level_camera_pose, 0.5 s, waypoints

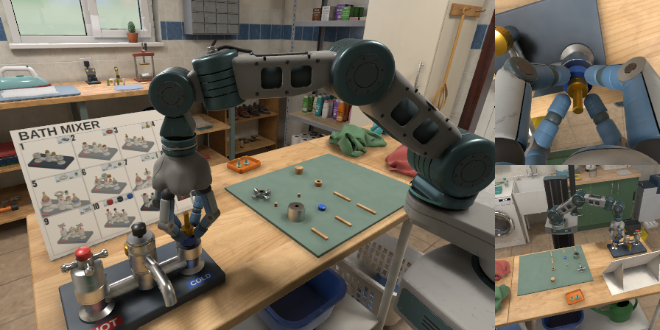R -113 352 485, 1 100 1, 92 0 -39, 30, tips 0 -25 157, 24 0 157, 0 25 157, -25 0 157. Base. Camera 478, 1 41 91, 100 -2 0
R472588371501600501592500461030t500500500i500500500m500500500r500500500 B500500500

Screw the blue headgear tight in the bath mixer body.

R472588371501600501590500457018t500507500i493500500m500493500r507500500
